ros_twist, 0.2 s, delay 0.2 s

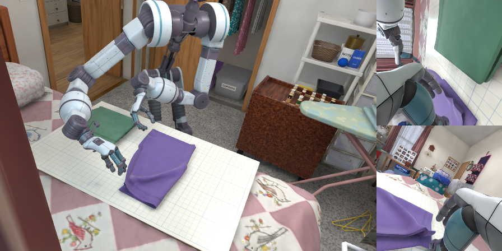R 604 -564 107, 41 29 -87, 78 38 49, 44, tips 21 26 153, 30 90 155, 6 90 154. L 307 -297 86, 63 41 -67, -49 87 7, 56, tips 21 -20 153, 30 -96 155, 6 -96 154. Base. Camera 1452 -826 978, -67 47 -57, 48 86 14

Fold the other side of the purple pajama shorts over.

right_twist: {linear: {x: -0.018, y: 0.009, z: 0.024}, angular: {x: 0.00, y: 0.14, z: -0.15}}
right_gripper: {position: 0.050}
right_thumb: {thumb_x: 0.000, thumb_y: -0.006, thumb_z: 0.000}
right_index: {index_x: 0.000, index_y: 0.006, index_z: 0.000}
right_middle: {middle_x: 0.000, middle_y: 0.006, middle_z: 0.000}
left_twist: {linear: {x: 0.000, y: 0.000, z: 0.000}, angular: {x: 0.00, y: 0.00, z: 0.00}}
left_gripper: {position: 0.056}
left_thumb: {thumb_x: 0.000, thumb_y: 0.000, thumb_z: 0.000}
left_index: {index_x: 0.000, index_y: 0.000, index_z: 0.000}
left_middle: {middle_x: 0.000, middle_y: 0.000, middle_z: 0.000}
cmd_vel: {linear: {x: 0.000, y: 0.000}, angular: {z: 0.00}}
